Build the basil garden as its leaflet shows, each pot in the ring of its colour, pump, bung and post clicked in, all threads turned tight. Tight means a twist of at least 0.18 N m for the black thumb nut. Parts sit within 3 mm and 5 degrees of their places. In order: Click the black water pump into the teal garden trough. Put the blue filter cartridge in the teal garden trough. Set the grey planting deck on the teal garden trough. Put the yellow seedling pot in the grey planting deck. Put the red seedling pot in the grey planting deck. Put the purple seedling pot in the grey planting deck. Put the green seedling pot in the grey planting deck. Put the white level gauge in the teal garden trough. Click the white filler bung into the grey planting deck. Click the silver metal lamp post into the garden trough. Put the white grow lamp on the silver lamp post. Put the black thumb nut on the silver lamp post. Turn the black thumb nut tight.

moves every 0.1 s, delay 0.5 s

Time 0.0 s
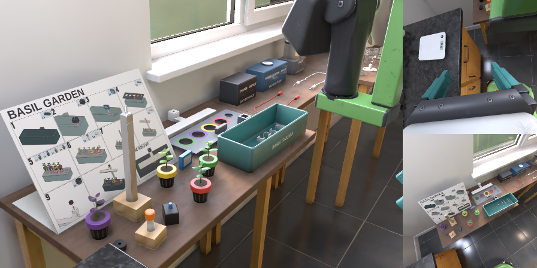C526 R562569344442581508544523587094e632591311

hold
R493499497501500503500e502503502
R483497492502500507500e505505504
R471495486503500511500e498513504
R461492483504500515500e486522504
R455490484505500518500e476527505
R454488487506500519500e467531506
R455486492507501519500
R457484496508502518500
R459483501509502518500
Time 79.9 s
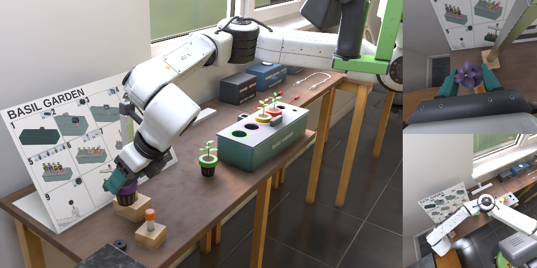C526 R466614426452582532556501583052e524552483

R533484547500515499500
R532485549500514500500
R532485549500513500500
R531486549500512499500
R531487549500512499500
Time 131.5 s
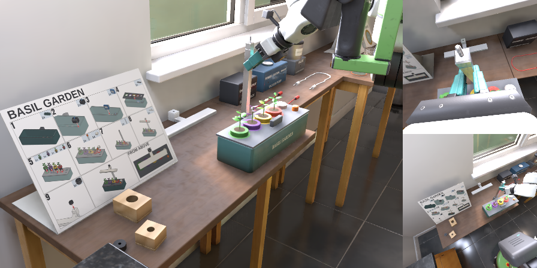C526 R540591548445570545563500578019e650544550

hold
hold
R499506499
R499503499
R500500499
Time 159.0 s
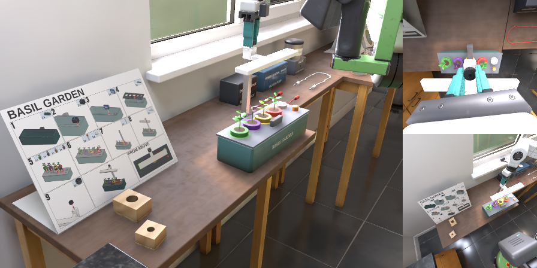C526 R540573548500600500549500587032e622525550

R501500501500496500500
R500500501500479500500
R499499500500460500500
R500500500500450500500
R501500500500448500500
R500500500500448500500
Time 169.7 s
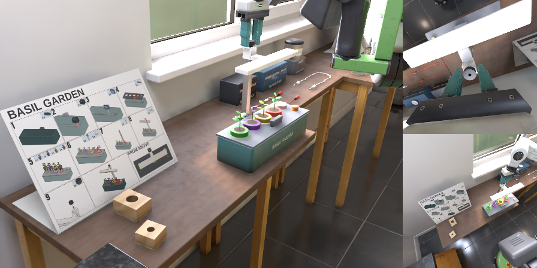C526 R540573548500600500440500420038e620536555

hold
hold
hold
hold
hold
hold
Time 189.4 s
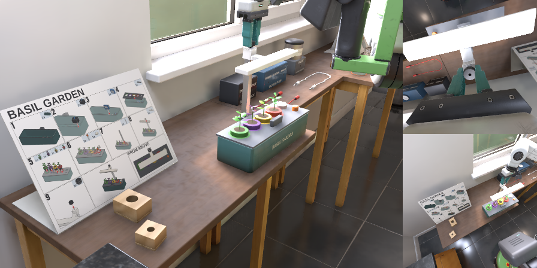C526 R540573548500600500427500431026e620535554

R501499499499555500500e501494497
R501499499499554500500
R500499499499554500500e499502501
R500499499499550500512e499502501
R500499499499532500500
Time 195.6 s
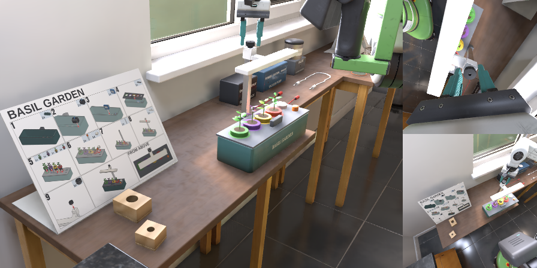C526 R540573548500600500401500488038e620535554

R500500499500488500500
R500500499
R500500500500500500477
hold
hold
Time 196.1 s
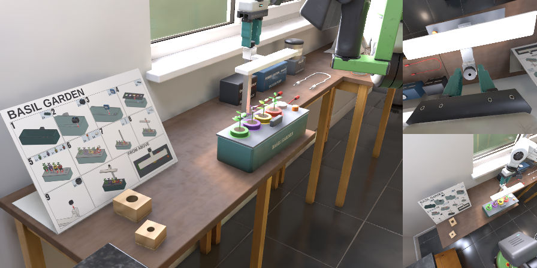C526 R540573548500600500448500414038e620537555

hold
hold
hold
hold
hold
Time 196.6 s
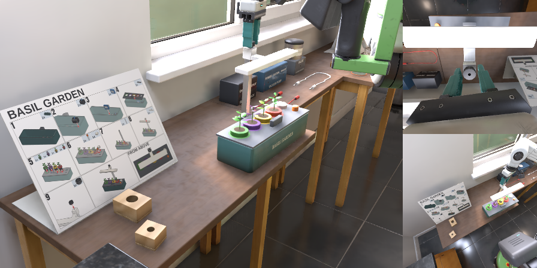C526 R540573548500600500452500412034e619537555

R500500499500520500500
R500500499500540500500
R500500499500549500500
R500499499500550500500
R500499499500550500500
R500499499500549500500
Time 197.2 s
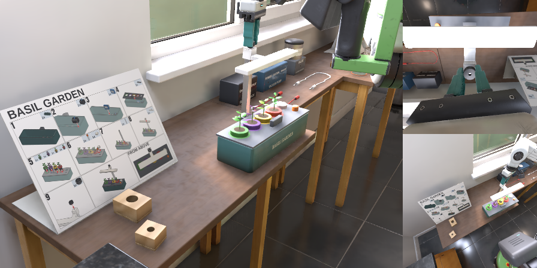C526 R540573548500600500443500418027e620536555

R500499499500549500500e504484494
R500499499500550500500
R500499499499550500500
R501499499499549500500e501496498
R501499499500549500500e500499499
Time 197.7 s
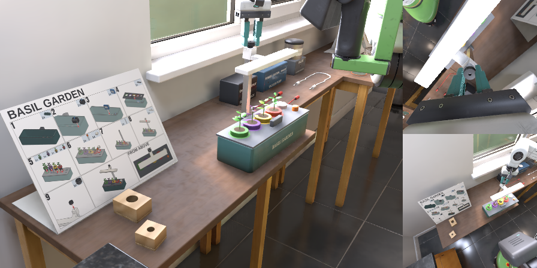C526 R540573548500600500400500493027e621530553

R500499499499550500500e499502501
R500499499499550500500e499502501
R501499499500546500511
R501499499500529500500
R501499499499511500500
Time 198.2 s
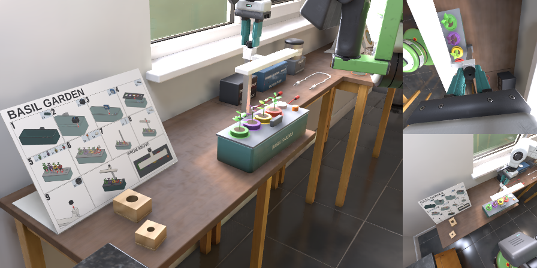C526 R540573548500600500427500568027e622525551

hold
hold
hold
R500500500500497500500
R500500500500480500500
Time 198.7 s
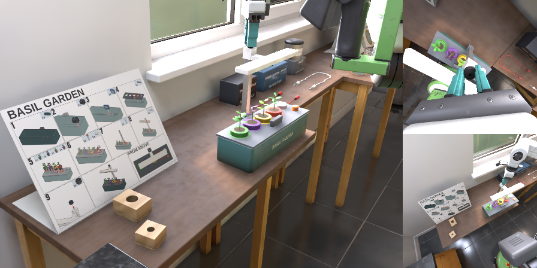C526 R540573548500600500489500599032e623524550

R500500500500462500500
R500500500500453500500
R500499500501451500500
R500499500501451500500
R500500500500452500500
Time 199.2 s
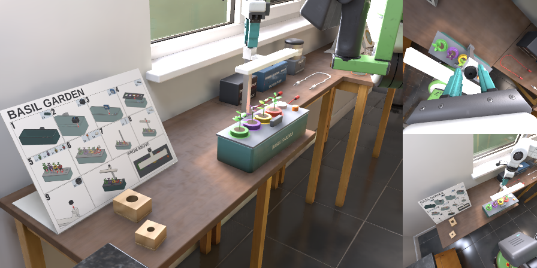C526 R540573548500600500478500598038e622525551

R500500500500452500500
R500500500500454500500
R500499499500471500500
R500500500500489500500
hold
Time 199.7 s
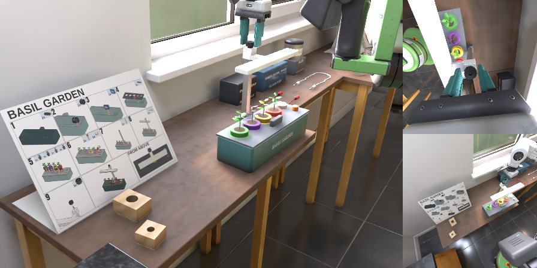C526 R540573548500600500411500545038e621533553

R500500500500500500477
hold
hold
hold
hold
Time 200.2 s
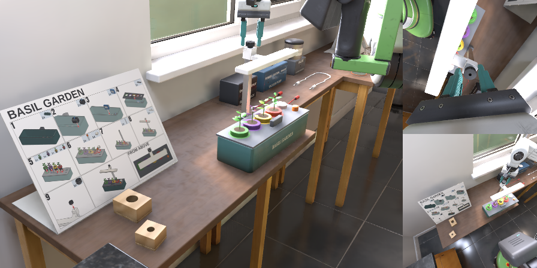C526 R540573548500600500400500503038e620536555

hold
hold
hold
R500499500500522500500
R500499500500544500500
R501499500500553500500
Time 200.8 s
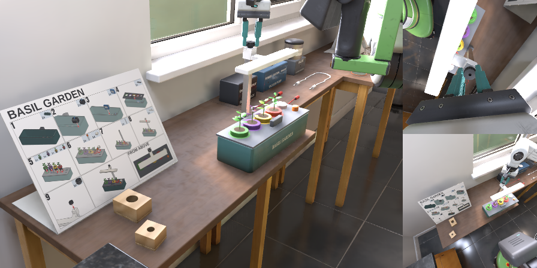C526 R540573548500600500400500503027e620536555

R501499500500553500500
R501499500500554499500
R501499500500554499500
R501499499500554500500
R501499499499553500500e502490496
R501499499499553500500e501496498
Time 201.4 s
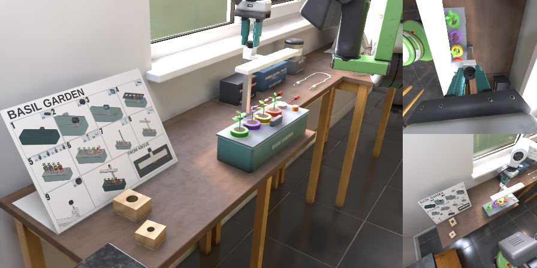C526 R540573548499600500425500566027e621531553

R501499499499552500500
R501499499499543500500e500502501
R501499499499533500500e499506503
R501499498499523499500
R501499498499517500500
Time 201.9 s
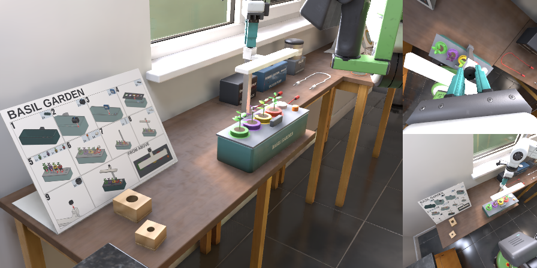C526 R540573548499600500514500599027e622525551

hold
R500499499500503500500
R500499499
hold
hold
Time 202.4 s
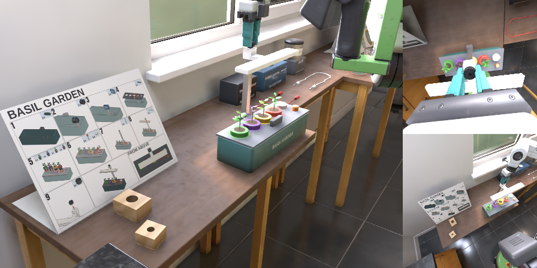C526 R540573548500600500564500577027e622525551

R500499499500520500500e499502501
R500499499500537500500e499504502
R500499499499533500500
R500499500499521500500
R500499500500511500500
hold
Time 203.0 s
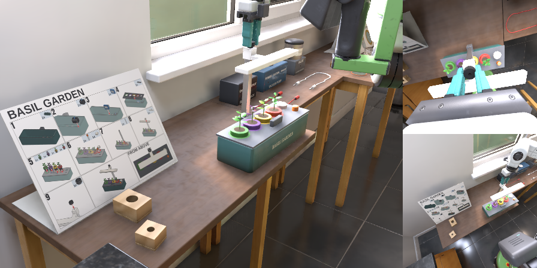C526 R540573548500600500573500568026e622525551

hold
R500499500500502500512
hold
hold
hold
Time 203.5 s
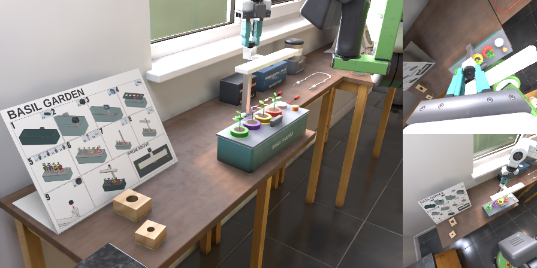C526 R540573548500600500591500540026e622525551

hold
hold
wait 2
R500488499500500500532
R501476499
R507468494
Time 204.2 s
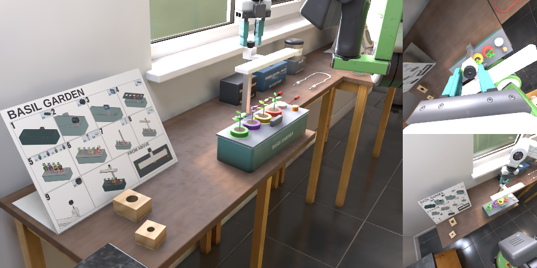C526 R540573548500600500592500539038e622525551

R515469488
R527476478
R537484470
R542488467
R540490468
R532492474
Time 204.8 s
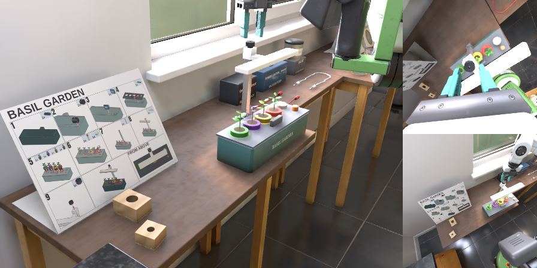C526 R542563546500600500592500539051e625519548

R523494481
R512497490
hold
R500500499
hold
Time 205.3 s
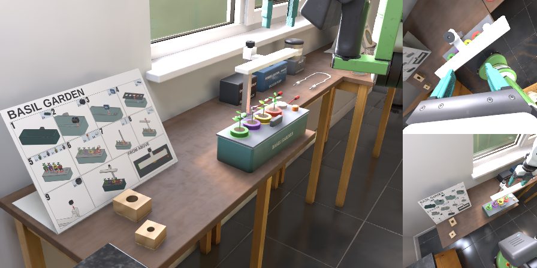C526 R561556531499600500592500539070e643515541

hold
hold
hold
hold
hold
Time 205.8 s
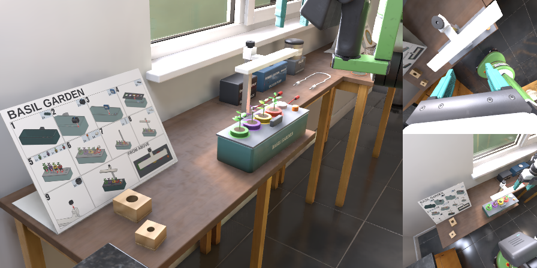C526 R565554527500600500592500539070e645515540

hold
hold
hold
hold
hold
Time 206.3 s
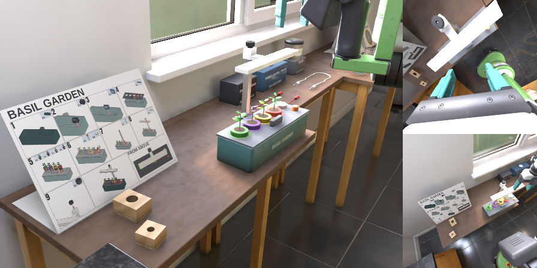C526 R565554527500600500592500539070e645515540

done
